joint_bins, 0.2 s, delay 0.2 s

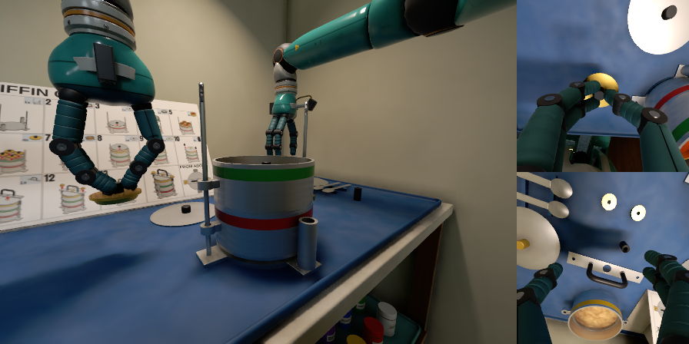R joints 119 58 -92 54 -72 90 76, 646 -293 127, 0 0 -100, -58 82 0, 102, tips 0 -60 146, 12 59 147, -12 59 147. L joints 127 50 -88 103 -72 82 3, 455 41 109, 0 0 -100, 25 -97 0, 3, tips 0 10 145, 12 -11 147, -12 -11 146. Torso joints 414. Base. Head -22 9. Camera 186 -33 152, 92 -36 -16, -37 -93 0

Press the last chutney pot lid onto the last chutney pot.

128 127 128 127 128 128 128 208 128 128 128 128 128 128 128 128 128 128 129 128 128 128 128 127 0 128 128 128 128 128 128 128 128 128 128 132 115 134 128 128
